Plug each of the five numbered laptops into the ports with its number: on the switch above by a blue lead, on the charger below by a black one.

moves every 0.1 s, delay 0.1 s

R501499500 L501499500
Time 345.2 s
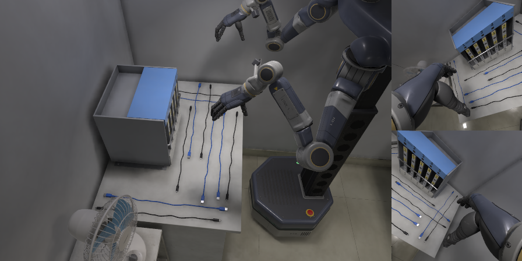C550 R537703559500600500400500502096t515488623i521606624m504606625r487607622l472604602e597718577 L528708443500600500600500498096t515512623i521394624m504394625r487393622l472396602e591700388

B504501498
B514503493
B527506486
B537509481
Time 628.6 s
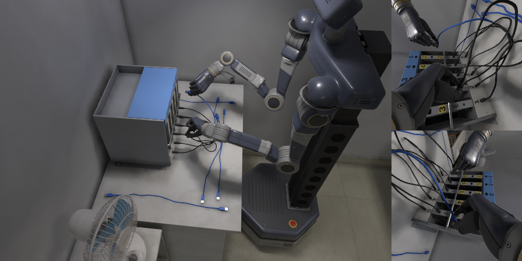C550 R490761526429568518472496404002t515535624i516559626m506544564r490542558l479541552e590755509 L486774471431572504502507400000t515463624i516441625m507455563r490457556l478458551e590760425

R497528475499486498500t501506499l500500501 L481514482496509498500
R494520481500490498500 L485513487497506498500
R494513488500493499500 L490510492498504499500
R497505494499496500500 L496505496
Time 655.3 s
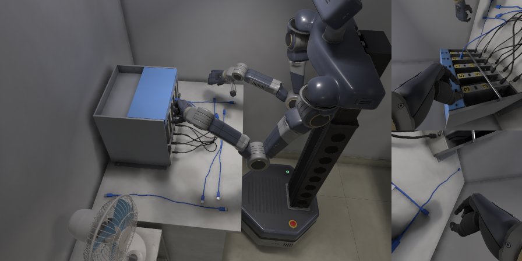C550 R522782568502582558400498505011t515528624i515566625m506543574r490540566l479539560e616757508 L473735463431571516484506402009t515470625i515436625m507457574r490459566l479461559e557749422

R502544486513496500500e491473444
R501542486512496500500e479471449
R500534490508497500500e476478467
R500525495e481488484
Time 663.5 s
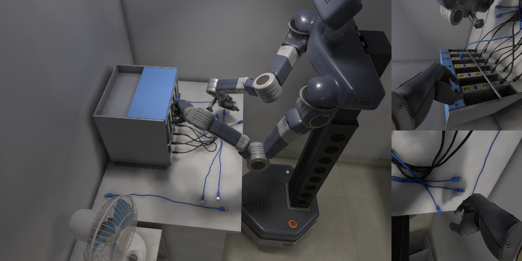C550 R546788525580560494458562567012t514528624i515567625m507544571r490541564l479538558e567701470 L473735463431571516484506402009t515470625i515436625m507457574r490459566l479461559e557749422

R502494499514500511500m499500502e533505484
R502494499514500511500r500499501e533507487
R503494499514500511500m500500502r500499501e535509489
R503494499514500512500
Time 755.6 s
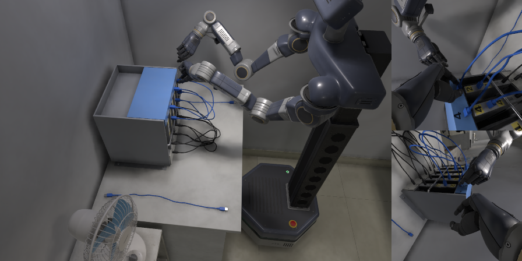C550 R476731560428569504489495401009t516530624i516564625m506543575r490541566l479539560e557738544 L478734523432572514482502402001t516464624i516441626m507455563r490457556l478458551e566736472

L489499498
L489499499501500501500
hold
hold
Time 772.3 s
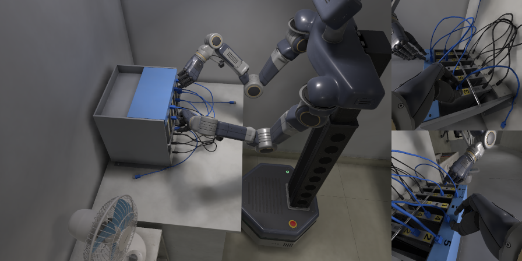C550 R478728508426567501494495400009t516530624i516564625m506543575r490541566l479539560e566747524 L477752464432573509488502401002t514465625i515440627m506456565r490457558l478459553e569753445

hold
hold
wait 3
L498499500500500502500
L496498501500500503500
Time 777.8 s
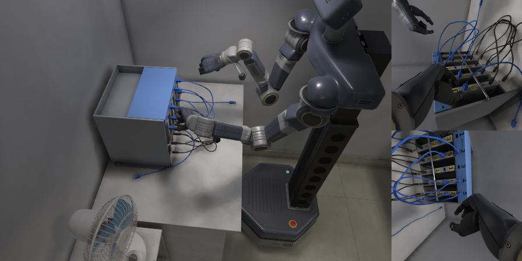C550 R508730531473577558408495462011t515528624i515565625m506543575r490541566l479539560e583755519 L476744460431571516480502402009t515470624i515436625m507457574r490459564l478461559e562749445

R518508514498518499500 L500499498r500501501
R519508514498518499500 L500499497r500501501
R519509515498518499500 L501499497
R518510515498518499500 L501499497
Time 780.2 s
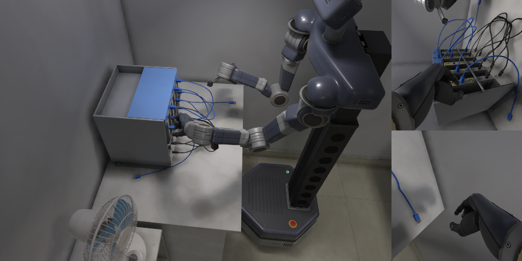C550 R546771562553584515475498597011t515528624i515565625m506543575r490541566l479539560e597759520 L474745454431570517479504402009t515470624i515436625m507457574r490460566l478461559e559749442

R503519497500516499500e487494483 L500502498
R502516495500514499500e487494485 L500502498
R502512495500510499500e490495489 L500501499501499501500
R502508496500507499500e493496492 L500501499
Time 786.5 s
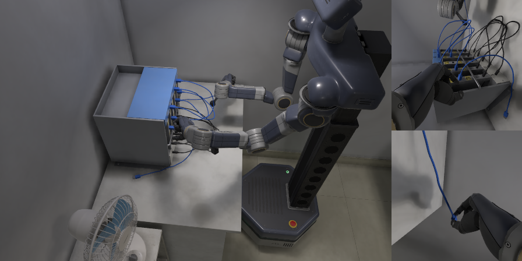C550 R549779560571560537455498589002t514535624i515560626m507545565r490542558l478541552e601758513 L475745449432571519478505403009t515470624i515436625m507457574r490460566l478461559e557748441

R500473489500482499500 L505495496
R499473488500483499500 L505495496499501499500
R497474487500483500500 L505495495499501499500
R496475486500482501500 L505495495500501499500
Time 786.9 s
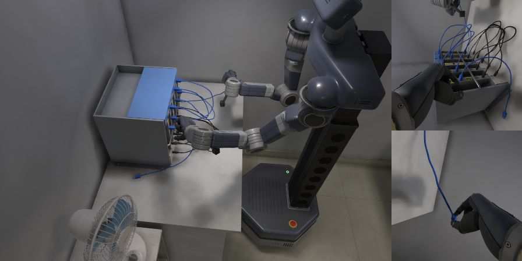C550 R548766554557559558430498571002t514535624i515560626m507545565r490542558l478541552e609760522 L477742447434573520476505403009t515470624i515436625m507457574r490460566l478461559e555747440

R495476484499482501500 L505495496500502499500
R494477483498482501500 L505494496500502499500
R493479483498482501500 L505495496500501498500
R493480483498483501500 L504496496
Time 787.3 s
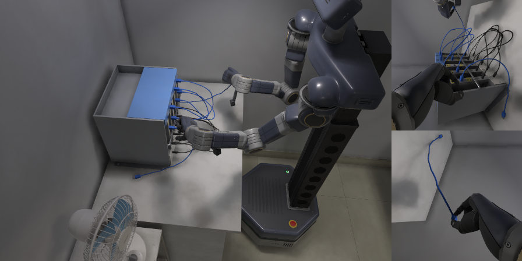C550 R545757548540561569414498551002t514535624i515560626m507545565r490542558l478541552e610760525 L478741445436574521474505404009t515470624i515436625m507457574r490460566l478461559e554746439

R492481482498483501500 L504496496499501499500
R492481481498482501500 L504495496
R492482481498482501500 L504496497500501499500e497499494
R492484481498482500500 L504496497500501499500e498500492
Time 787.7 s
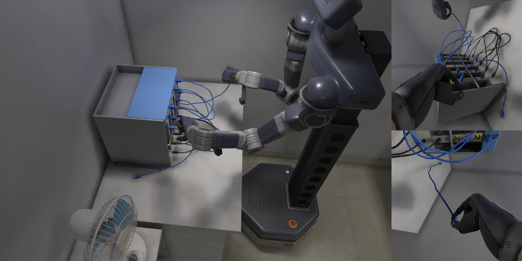C550 R540748540519563575403498526002t514535624i515560626m507545565r490542558l478541552e610760525 L480739443438575521473505404009t515470624i515436625m507457574r490460566l478461559e552745438

R492486482499482500500 L503497497e499500493
R491487482500482501500 L502498498e500500493
R492487483500482500500 L502499499e500501493
R492488483500482500500 Le500501494
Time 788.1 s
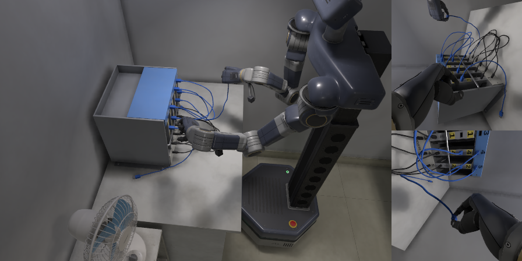C550 R534741531495564576400498495002t514535624i515560626m507545565r490542558l478541552e609760523 L481738442438576522472505404009t515470624i515436625m507457574r490460566l478461559e552745434

R492489483501482501500 L501499500500500500500
R492489484503482501500 L500500500e500501494
R492490485504482501500 Le502502492
R492490485503482501500 L499501501500499500500
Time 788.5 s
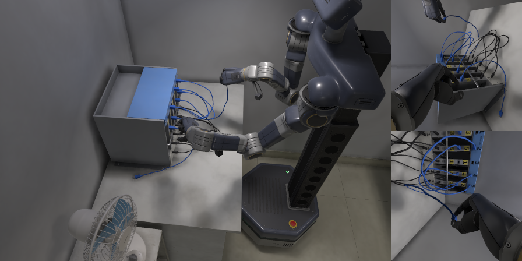C550 R530737524476562575404498470002t514535624i515560626m507545565r490542558l478541552e609760523 L480738442439576522472505404009t515470624i515436625m507457574r490460566l478461559e552746433

R491490486504483502500 L499502502500499501500
R490490486505483503500i501490497 L499502503500499501500
R490490486505483504500i501491498 L498502502501499501500
R490490486504483504500i501490497 L497502502501499501500
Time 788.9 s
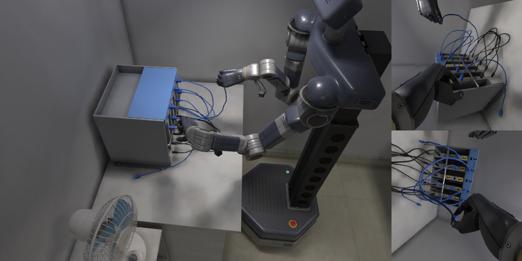C550 R523732517452554569418498443002t514535624i515559626m507545565r490542558l478541552e609760525 L479739443437575521474505404009t515470624i515436625m507457574r490460566l478461559e554747432

R488491486504483504500i501491497 L497503503500498501500
R486491486505483504500t501509497 L497503504500498501500
R484491486504483504500t502511497i502490497m500500499r500501499 L497503504500498502500
R481492486503482505500t502512496i502488496l500500499 L497504504500498502500
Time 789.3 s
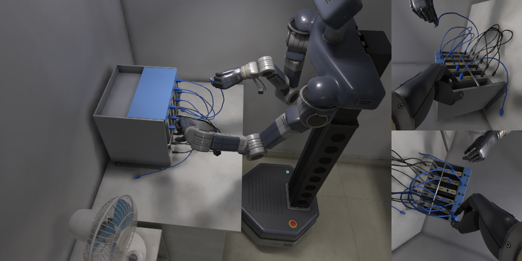C550 R516727510432547557435499424002t514535624i516559626m507545565r490542558l478541552e609760524 L477741444436574519477505403009t515470624i515436625m507457574r490460566l478461559e555748433

R478494484502482504500t501513496i502486496m500500498r500501498e495499487 L497504504501498502500
R476497483501482502500t501514495i502485495l500501499e490497479 L496504504501498502500
R473501482500482500500t502515495i503484494 L495505504500498502500
R469507483499482498500t502514495i502485494 L496506504500498502500
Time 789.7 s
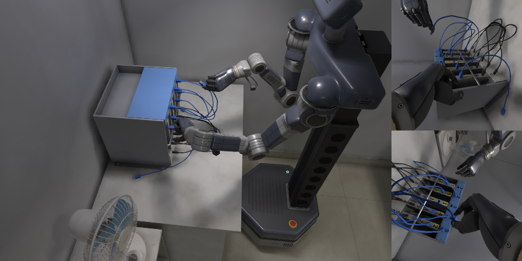C550 R504726501418544537459499409001t514536624i516559626m507545563r490543556l478542551e604759516 L475743446433572518480505402009t515470624i515436625m507457574r490460566l478461559e557749434

R467514485498483495500t502512496i502487495 L496505505500498502500
R468521487497485491500t502513496i502486495 L496504505500498502500
R471528490497488488500t503516495i503484495 L497504504500498501500
R474533493497490486500 L498503503501498501500
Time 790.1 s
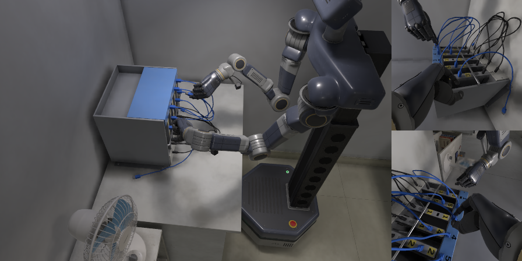C550 R490734495417553518478499403001t514535624i516559626m507545563r490543556l478542551e594756509 L473745447431571516482505402009t515470624i515436625m507457574r490460566l478461559e559750434

R480532496497493486500 L498502503
R486529498497496487500t502515495e479490491 L499501502500499501500
R491523499498497490500t502512496i502486495 L500500502
R495516501499498493500t502508498i501490497 L501500501
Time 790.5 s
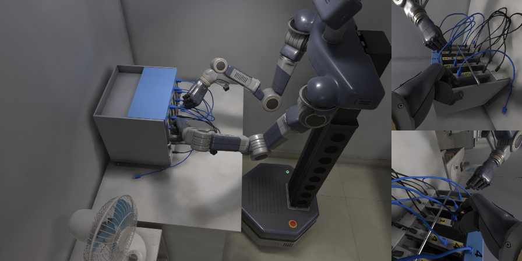C550 R482749493429570508487498401001t514536624i517559627m507545563r490543556l478542551e583751504 L471747448430570515484505401009t515470624i515436625m507457574r490460566l478461559e560750435

R498508501t501507498i500492497
R500501500500500499500m500500501r500500501l501499501
hold
Rm500500502
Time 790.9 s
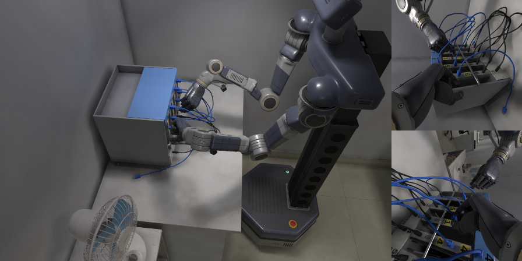C550 R481752493432573507488498401002t514535624i516559626m507545564r490543557l478541552e581750504 L471747448430570515484505401009t515470624i515436625m507457574r490460566l478461559e560751435

hold
R501500501
hold
L501499501
hold
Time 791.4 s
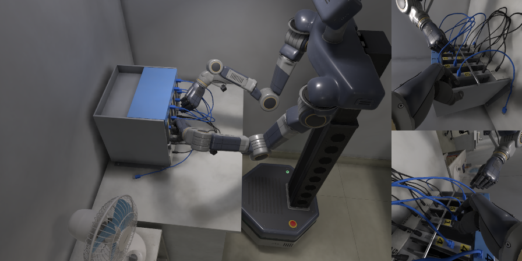C550 R481752493432573507488498401002t514535624i516560626m507545565r490543557l478541552e581750504 L471747448430570515484505401009t515470624i515436625m507457574r490460566l478461559e560751435

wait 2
R498498500499501501500
R494497500499501502500
R494497501499501502500
R495498501
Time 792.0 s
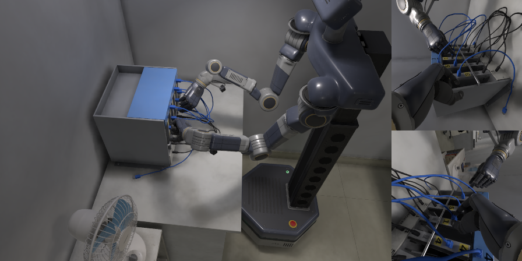C550 R479751493431572507487497401002t514535624i516560626m507545565r490543557l478541552e580750504 L471747448430570515484505401009t515470624i515436625m507457574r490460566l478461559e560751435

R496499501
R497500501
R496500501
R496499501
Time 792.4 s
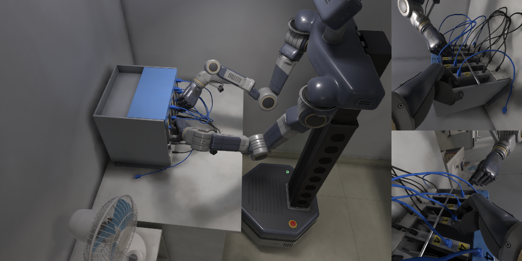C550 R477751493431572507487496401002t514535624i516560626m507545565r490543557l478541552e579749503 L471747448430570515484505401009t515470624i515436625m507457574r490460566l478461559e560751435

Rt501509497r500499501
Rt501511496i502490497m500500499r500499500
R499500501t501512496i502488497r500500499
Rt501513496i502487496m500500498l500501499
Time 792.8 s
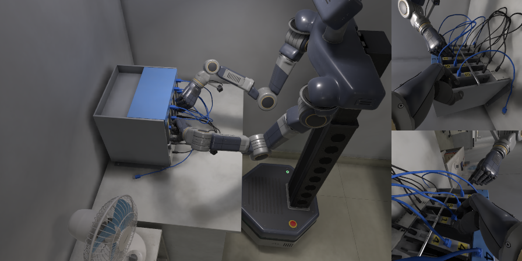C550 R476751493431572507487496401002t515536624i516560626m507545565r490542558l479541552e578748503 L471747448430570515484505401009t515470624i515436625m507457574r490460566l478461559e560751435

Rt500514496i502485495
Rt500515495i502483494r500501499
hold
hold
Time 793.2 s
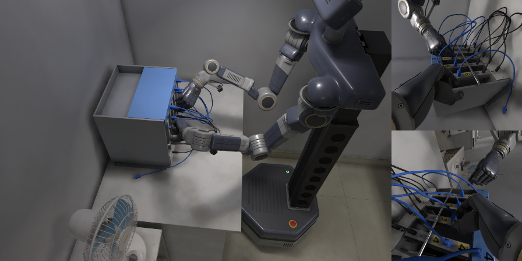C550 R476751493431572507487496401001t515536624i516559626m507545563r490543556l478542551e578748503 L471747448430570515484505401009t515470624i515436625m507457574r490460566l478461559e560750435

hold
R498500502500499500500t501521492i504479492
R496500503500498500500t501522491i504478491
R495499503500497500500i504477491
R495499502500497500500
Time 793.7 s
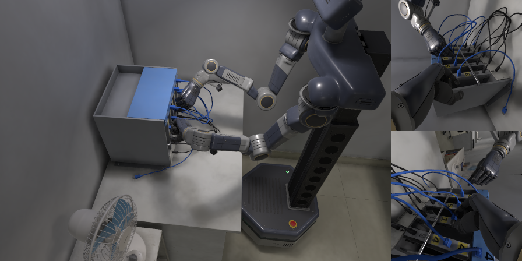C550 R475751494431572506488497401001t515536624i517559626m507545563r490543556l478542551e576748503 L471747448430570515484505401009t515470624i515436625m507457574r490460566l478461559e560750435

R494499502500498501500
R493500503500498501500
R492500504500498501500
R491500504500499501500
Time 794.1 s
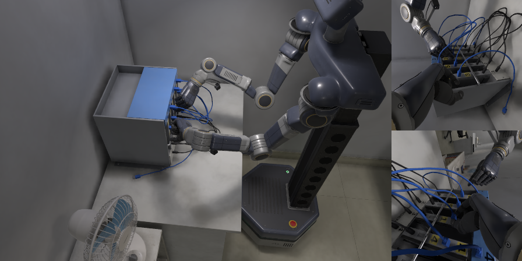C550 R474751494431572502493497400000t517537624i516560626m507545563r490543556l478542551e574747504 L472746448430569515484505401009t515470624i515436625m507457574r490460566l478461559e560750435

R490500503
R491499503t498520492i504476490
R492499503500500501500t500519492i504475489
hold
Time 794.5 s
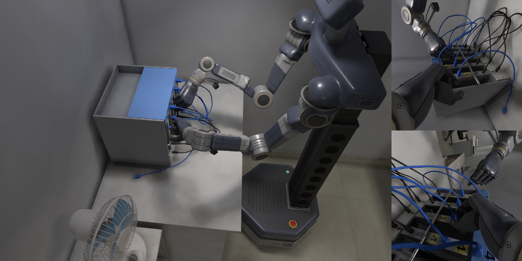C550 R473751494431572501495497400000t518537624i516560626m507545563r490543556l478542551e572746504 L472746448430570515484505401009t515470624i515436625m507457574r490460566l478461559e560750435

hold
hold
hold
R499499501t499519493i504477491 L500498498
R503499500t499514496i503483494 L500495494
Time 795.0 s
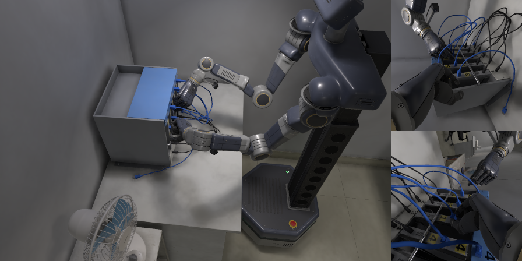C550 R473751494431572501496497400000t519536624i516559626m507545563r490543556l478542551e572746504 L472746448430569515484505401009t515470624i515436625m507457574r490460566l478461559e560750435

R502499500t500505499i501494499 L501492490500501500500
R502498500t501500500i500501500 L502489488500501499500
R505494500t501498499i500502499 L500488488
R509489499t501497499i500503499 L497489490500501499500
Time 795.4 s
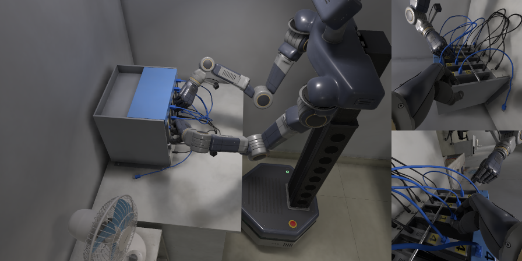C550 R474751494430572502495497400003t518535624i516561627m507545563r490543556l478542551e573747504 L471743444431570516483506402009t515470624i515436625m507457574r490460566l478461559e556748433

R518485498t500497500i500503500e505500495 L495490491
R526481498t499496500i499505500m500500502r500499502l500499501 L493491493499500500500
R530470498500502500500t498497501m500499505r500498503l500498503 L491493494499499500500
R530460501500504499500t497497500i499502499m500499504r500497504l501498506 L490494495500499500500
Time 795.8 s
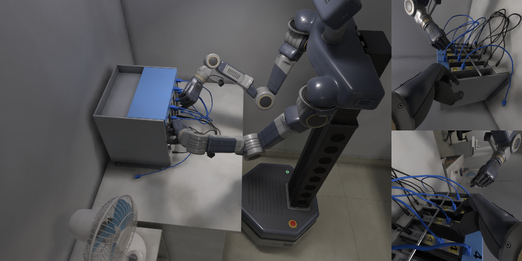C550 R480744493430572501495497400008t519532624i516564626m507545563r490543557l478542551e576747503 L468739440431571516483505402009t515470624i515436625m507457574r490460566l478461559e552745432

R531460511500506499500m499499506r500499505l500499504 L490495495500499501500
R532467523500509499500t498499500i500499500m499500504l500500502e497496495 L490496495500498501500
R531480534500511499500m500501504r500500504l500500502 L491496496
R529492543500512499500m500500502r500500502 L493496497500499501500
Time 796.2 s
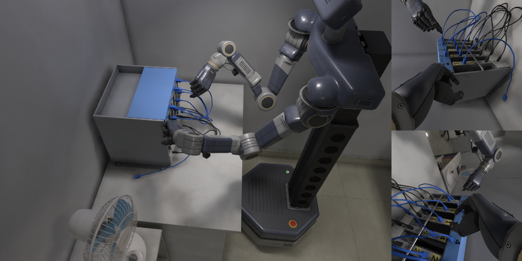C550 R494728498431572508485497401011t516529624i515566625m506543570r490541562l478540556e576746501 L463738437431571515484505401009t515470624i515436625m507457574r490460566l478461559e548742430

R527501548500512498500m500500502r500500502 L494496498
R525507549500512497500m500500502r500500502l501500501e504507511 L495496498
R520514549500512497500m500500502e507508511 L496497497500499501500
R514520547499513496500m500500502l500500501e509509513 L496497497
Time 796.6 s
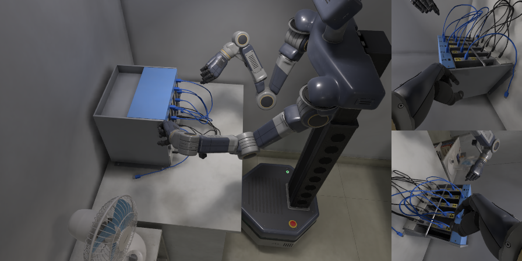C550 R506728518435573520468497405011t515529624i515565626m506544572r490541565l478540558e578749505 L460736436430570514485505401009t515470624i515436625m507457574r490460566l478461559e546740429

R503527543499513496500l500499501e512509513 L496497498
R491534537499512496500e514509511 L496497498
R481539530498510496500e512507508 L497498499
R476541523498509497500e509505505 L498498499500499501500
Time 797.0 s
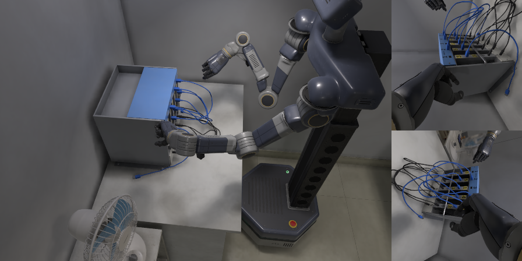C550 R508740537444578530450498413011t515529624i515565626m506543574r490541566l478539559e584754511 L458735435429570514486505401009t515470624i515436625m507457574r490460566l478461559e544739429

R472542518499508498500e505503503 L500499500
R470542515500507498500e500501501 L502500500500500500500
R470542513499507499500e496499500
R471542512499506500500e493497499 L501499500
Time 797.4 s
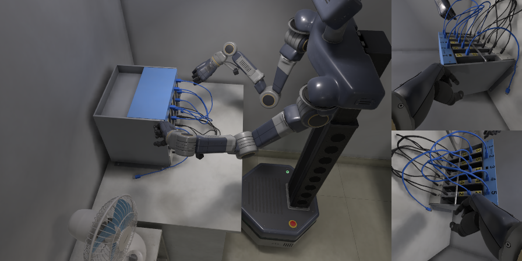C550 R496759546452581535440498420011t515529624i515565626m506543574r490540566l478539559e586755513 L457735434429569513487505401009t515470624i515436625m507457574r490460566l478461559e544739429

R474539511500505500500
R478534509500505500500
R485525506500504500500
R491517504
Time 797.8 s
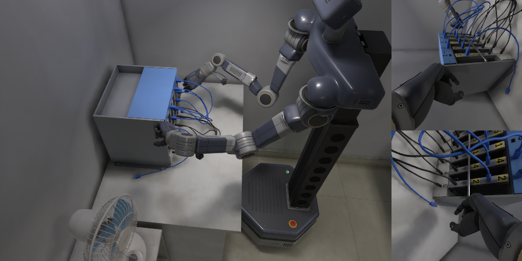C550 R484777552457582537433498426011t515529624i515565626m506543574r490540566l478539559e582754513 L457735434429569513487505401009t515470624i515436625m507457574r490460566l478461559e544739429

R496508501500501501500
R499502500
hold
R501499500
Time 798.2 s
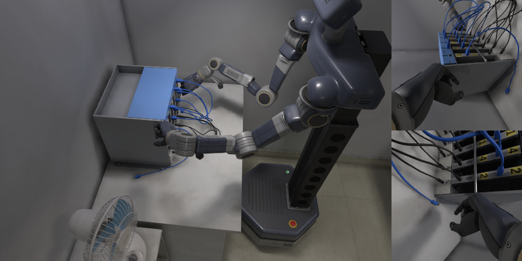C550 R482782553457582538431498428011t515529624i515565626m506543574r490540566l478539559e582753513 L457735434429569513487505401009t515470624i515436625m507457574r490460566l478461559e544739429

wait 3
R511502498501498500500
R523506495501495501500 L502498500
R535509492501493502500
R543510490502491502500 L502497500
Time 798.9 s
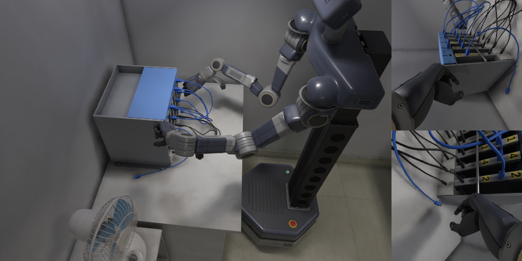C550 R486783552455581538434498425011t515529624i515565626m506543574r490541566l478539559e587756515 L457735434429569513487505401009t515470624i515436625m507457574r490460566l478461559e544739429

R545510489502490502500
R545511490500491501500 L501498500
R544511489500491501500
R544510488501492501500e559485554 L501498499500499500500
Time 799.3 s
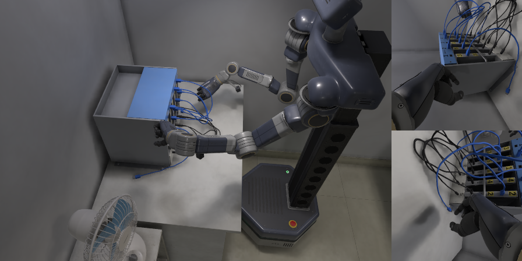C550 R505788547448579533445499417011t515529624i515565626m506543574r490540566l478539559e615760529 L457734434429569513487505401009t515470624i515436625m507457574r490460566l478461559e544738429

R544510486501493501500 L501498499
R544510485500494501500 L501498499
R540509485500496501500
R533508486500498501500 L501499499
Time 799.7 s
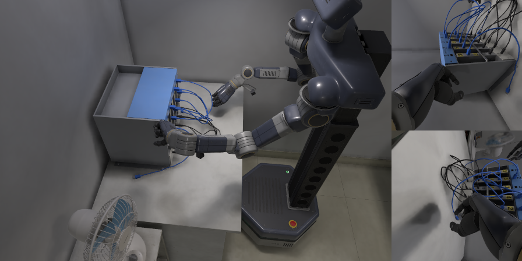C550 R524792540444578528454499411011t515529624i515565626m506543574r490540566l478539559e639751550 L457734434429569513487505401009t515470624i515436625m507457574r490460566l478461559e543738429

R524506489500498501500
R514503493
R492501498 L501499500
R471501503501500500500
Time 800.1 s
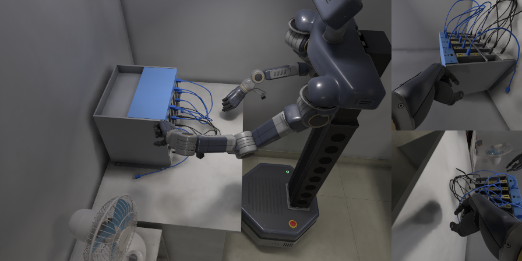C550 R535795535442577526457498410011t515529624i515565626m506543574r490541566l478539559e649744555 L457733434429569513487505401009t515470624i515436625m507457574r490460566l478461559e543738428

R462500504
R462500505
R463499505
R463499504
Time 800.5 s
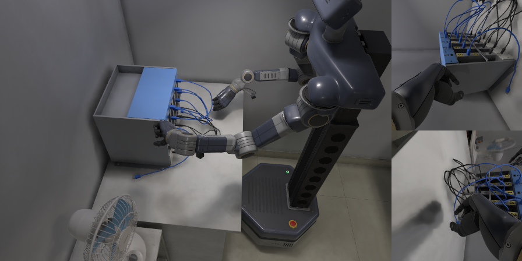C550 R518795537442577527457499410011t515529624i515565626m506543574r490540566l478539559e631756545 L457733434429569513487505401009t515470624i515436625m507457574r490460566l478461559e543738428

R463499504
R463500504
R463500504
R462499504
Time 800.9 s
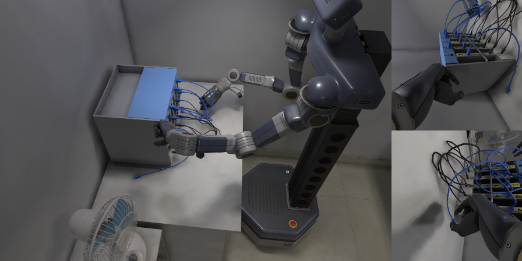C550 R503795539442577527457499410011t515529624i515565626m506543574r490540566l478539559e614760529 L457733434429569513487505401009t515470624i515436625m507457574r490460566l478461559e543738428

R462499504 L501499500
R462499505
R462498505
R465498505
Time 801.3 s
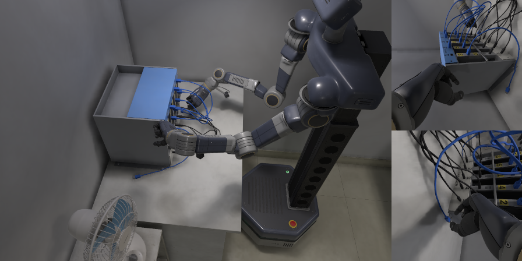C550 R483795541442577527457499410011t515529624i515565626m506543574r490540566l478539559e584755514 L457733433429569513487505401009t515470624i515436625m507457574r490460566l478461559e543738428

R480498503
hold
R493498502
R493498502
